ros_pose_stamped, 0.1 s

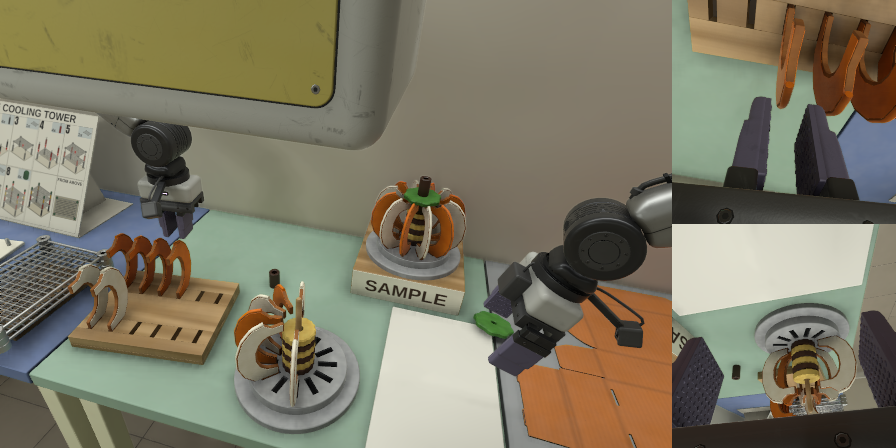R 181 -312 196, 0 34 -94, -100 0 0, 94. L 303 261 165, 0 0 -100, -14 99 0, 20. Base. Camera -245 -170 577, 84 19 -52, 25 -97 6
right_pose: {position: {x: 0.1811, y: -0.3124, z: 0.1957}, orientation: {x: -0.695, y: 0.698, z: 0.121, w: 0.123}}
right_gripper: {position: 0.0937}
left_pose: {position: {x: 0.3032, y: 0.2610, z: 0.1654}, orientation: {x: -0.069, y: 0.998, z: 0.000, w: 0.001}}
left_gripper: {position: 0.0202}
base: {forward: 0.0000, left: 0.0000, turn_left: 0.000}

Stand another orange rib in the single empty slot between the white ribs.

right_pose: {position: {x: 0.1809, y: -0.3122, z: 0.1956}, orientation: {x: -0.695, y: 0.697, z: 0.121, w: 0.123}}
left_pose: {position: {x: 0.3033, y: 0.2606, z: 0.1450}, orientation: {x: -0.069, y: 0.998, z: 0.000, w: 0.001}}
